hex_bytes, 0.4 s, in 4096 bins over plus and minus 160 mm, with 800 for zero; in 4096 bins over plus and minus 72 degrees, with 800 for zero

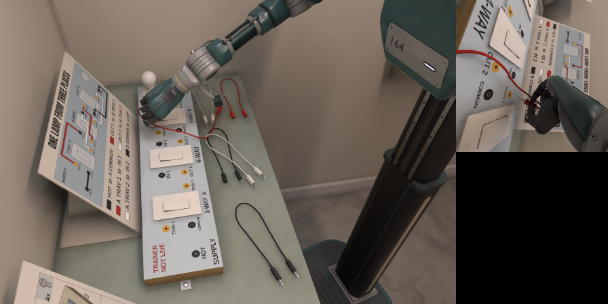R -221 702 805, -65 70 29, -41 0 -91, 0, tips 17 35 107, 18 55 109, 6 45 63, -10 43 56, -22 41 51. Base. Camera 787, 1 72 69, 100 -1 0

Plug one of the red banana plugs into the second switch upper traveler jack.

86C82586C81D85C7B3FFF800800800800800800800800800800800800800800800800800800
